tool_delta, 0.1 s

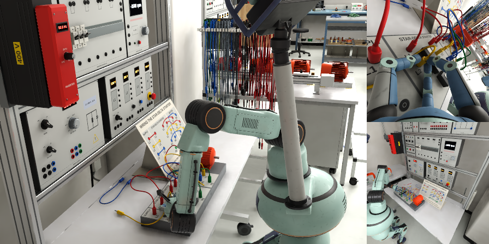R -60 808 1244, -15 31 94, 96 -18 21, 9, tips 0 -25 143, 7 2 147, -5 3 146. Base. Camera 881, -1 36 93, 100 3 0

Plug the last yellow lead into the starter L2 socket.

R499498499500500500511t500485500i500502499m497502500 B500500500
